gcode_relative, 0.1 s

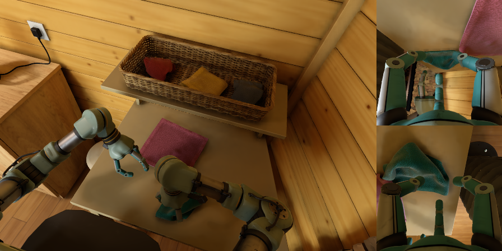R 364 -115 100, -1 -9 -100, -87 49 -4, 63, tips 0 -40 146, 33 19 146, -34 20 146. L 452 65 109, -10 -57 -81, 92 25 -29, 60, tips 0 38 146, 33 -19 146, -33 -19 146. Base. Camera 118 -174 874, 60 13 -79, 29 -95 7

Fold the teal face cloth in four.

T1 G91 G1 X-4.2 Y9.4 Z-8.5 A0.5 B-1.1 C0.4 S35.2
T2 G91 G1 X0.0 Y0.0 Z0.0 A0.0 B0.0 C0.0 S59.9
